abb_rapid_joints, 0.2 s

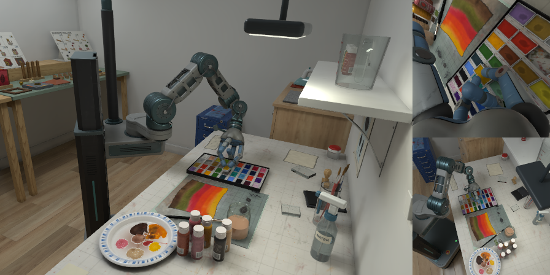R joints 68 -79 41 106 49 53 -72, 401 -282 49, -37 -54 -76, 54 54 -65, 84, tips 0 -126 136, 13 0 159, 0 -23 98, -14 0 159. Torso joints 524. Base. Camera -73 -1317 629, 31 87 -38, 95 -31 6
MoveAbsJ [68.0,-78.6,41.5,106.2,49.4,52.7,-72.3], vmax, fine, tool0;
g_MoveTo 83.9;
Set_thumb [0.0,-126.4,135.6];
Set_index [13.2,0.0,158.8];
Set_middle [0.0,-23.5,98.3];
Set_ring [-13.8,0.0,158.8];
Set_torso [524.1];
Set_base [0.0,0.0,0.0];

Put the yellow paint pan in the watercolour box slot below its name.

MoveAbsJ [67.9,-78.2,42.1,105.7,49.3,52.4,-72.2], vmax, fine, tool0;
g_MoveTo 84.0;
Set_thumb [0.0,-125.8,135.0];
Set_index [1.5,0.0,152.9];
Set_middle [0.0,-23.4,98.3];
Set_ring [-1.7,0.0,152.6];
Set_base [0.2,0.0,0.0];
